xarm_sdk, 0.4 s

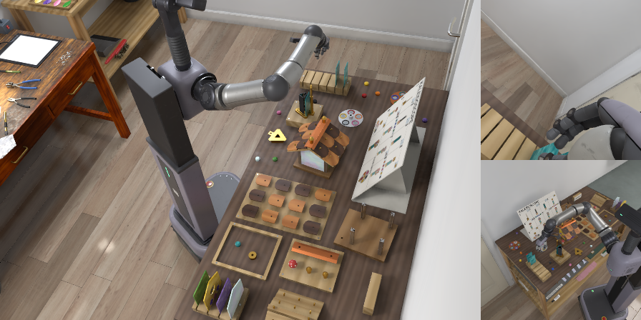R 537 -227 224, -1 6 -100, 92 38 1, 14, tips 13 26 105, 20 52 105, 5 53 105, -8 33 55. Base. Camera -558 -1381 1527, 31 56 -77, 78 -61 -13
arm.set_servo_cartesian([537.1, -227.5, 223.6, 179.2, -3.2, 112.7])
arm.set_gripper_position(148)
arm.move_thumb(12.9, 26.1, 104.7)
arm.move_index(19.9, 52.4, 105.5)
arm.move_middle(5.2, 52.9, 105.1)
arm.move_ring(-8.5, 33.4, 55.1)
base.move(0.0, 0.0, 0.0)

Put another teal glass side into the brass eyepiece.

arm.set_servo_cartesian([578.6, -238.4, 231.1, 179.5, -1.8, 80.4])
arm.set_gripper_position(149)
arm.move_thumb(12.9, 25.8, 104.7)
arm.move_index(19.8, 52.5, 105.5)
arm.move_middle(5.2, 52.9, 105.0)
arm.move_ring(-8.5, 33.6, 54.7)
